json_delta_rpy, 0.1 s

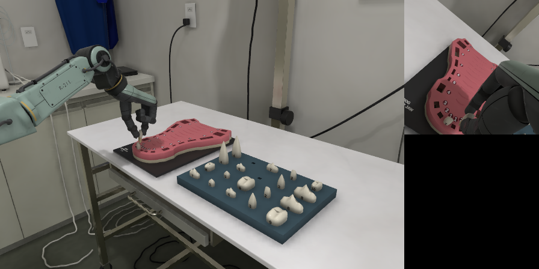R 436 191 867, 0 0 -100, 98 20 0, 0, tips 19 43 148, 22 69 151, 8 53 78, -13 51 69. Camera 138 -660 1209, 48 79 -38, 85 -53 -3

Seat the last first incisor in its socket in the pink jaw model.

{"arm": {"position": {"x": 1.7, "y": 0.5, "z": -6.2}, "rotation": {"roll": 0.0, "pitch": 0.0, "yaw": -1.0}}}
